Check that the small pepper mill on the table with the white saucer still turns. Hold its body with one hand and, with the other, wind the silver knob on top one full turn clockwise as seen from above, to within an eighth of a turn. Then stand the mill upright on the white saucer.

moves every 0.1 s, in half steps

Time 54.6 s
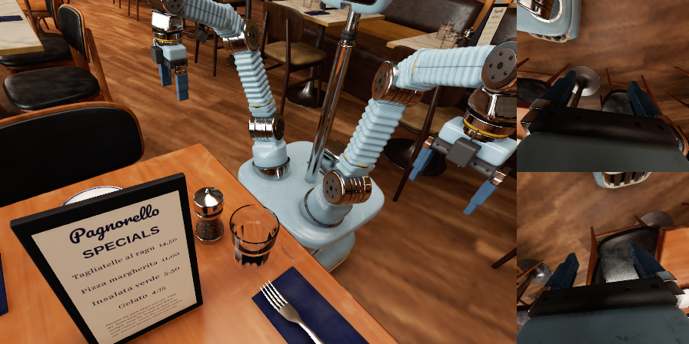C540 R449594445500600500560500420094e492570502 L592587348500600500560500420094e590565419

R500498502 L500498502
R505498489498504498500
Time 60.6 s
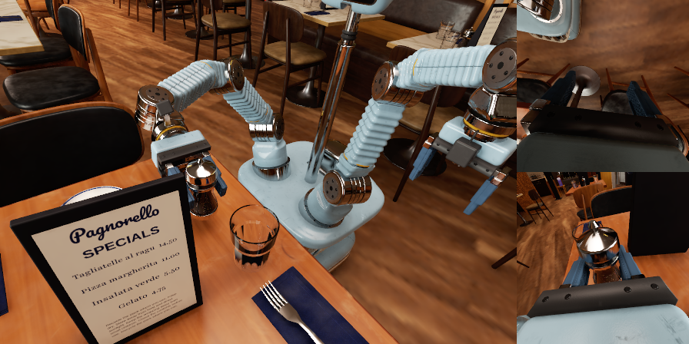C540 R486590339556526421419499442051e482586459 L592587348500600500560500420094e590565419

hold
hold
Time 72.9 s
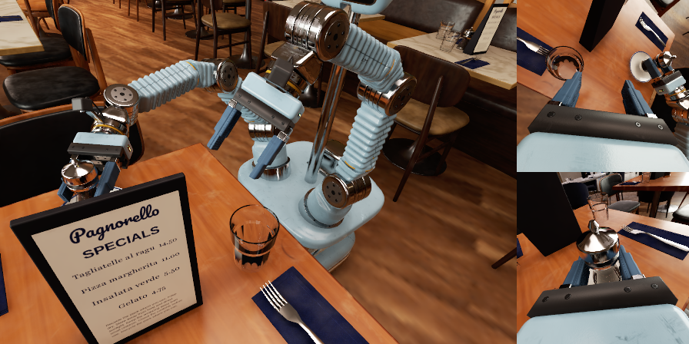C540 R431597340499526403400500501051e477587463 L496573343452577458418476551074e580565411

R500502502
R500506502
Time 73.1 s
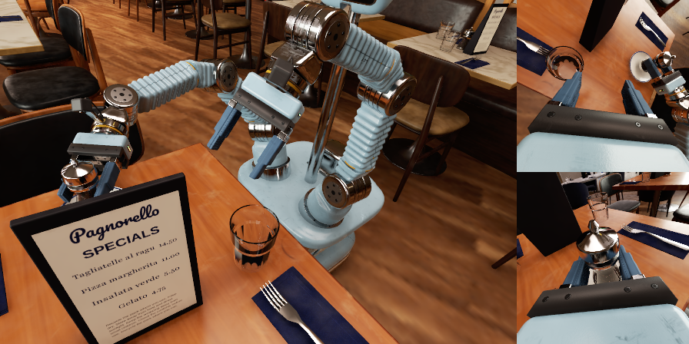C540 R431597340499526403400501501051e477587463 L496573343452577458418476552074e580565411

R502506502
R502506502
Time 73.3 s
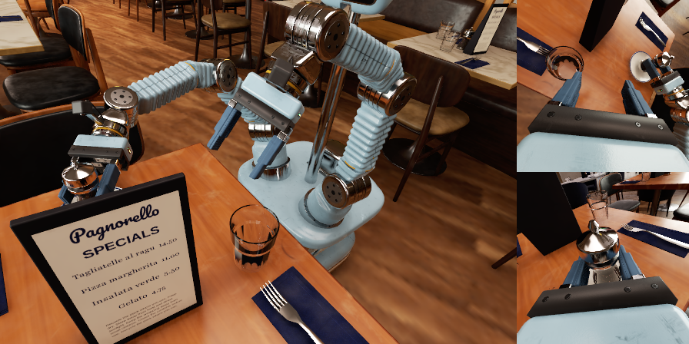C540 R431598340499526403400500501051e477587463 L496573343452577458418476552074e580565411

R502506502
R500504502
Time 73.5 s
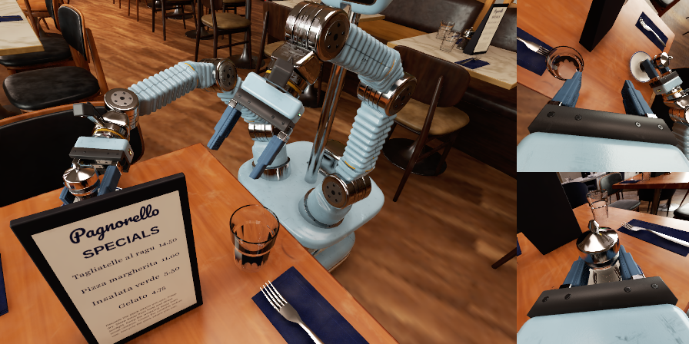C540 R431599340499526403400501501051e476587463 L496573343452577458418476552074e580565411

R500502502
R500502502
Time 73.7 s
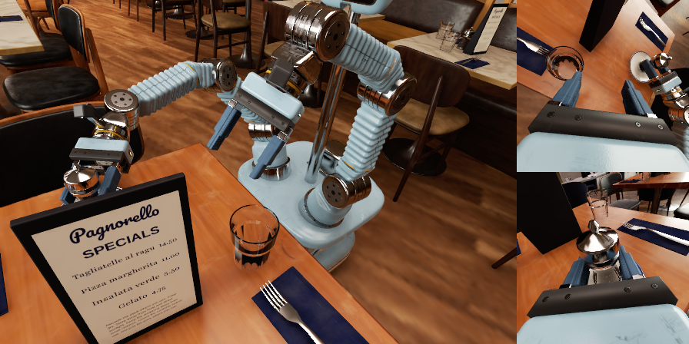C540 R431600340499526403400501501051e476587464 L496573343452577458418476552074e580565411

R502502502
R500496502
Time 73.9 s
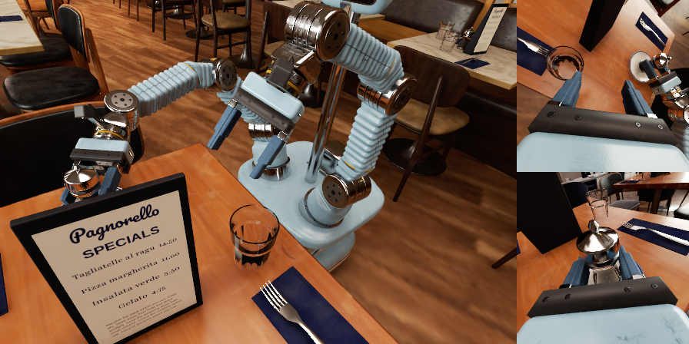C540 R431600340499526403400500501051e476587464 L496573343452577458418476552074e580565411

hold
hold
